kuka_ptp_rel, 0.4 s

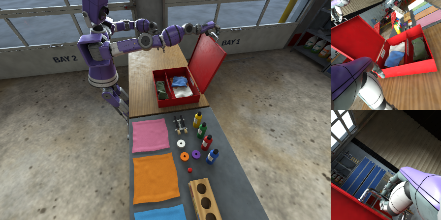R joints 100 3 -37 18 16 -22 21, 823 -155 1321, 73 0 -69, 69 0 73, 11, tips 16 36 122, 21 61 124, 4 63 124, -12 64 122. L joints 72 62 -63 96 101 -57 -36, 481 218 1062, 5 -9 -99, -50 86 -10, 53, tips 15 0 125, 15 -94 125, 6 -43 75, -10 -40 66. Torso joints 530. Base. Camera 291 -1125 1734, 10 64 -76, 98 -18 -2

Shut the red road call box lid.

R: PTP_REL {A1 0.01, A2 -0.03, A3 -0.01, A4 -0.06, A5 -0.01, A6 0.03, A7 0.01}
R: GRIP(0.0)
R: SET_thumb({thumb_x 1.7, thumb_y 18.4, thumb_z -6.9})
R: SET_index({index_x -0.5, index_y -10.7, index_z -3.8})
R: SET_middle({middle_x 0.0, middle_y -7.2, middle_z -2.7})
R: SET_ring({ring_x 0.0, ring_y -3.9, ring_z 0.0})
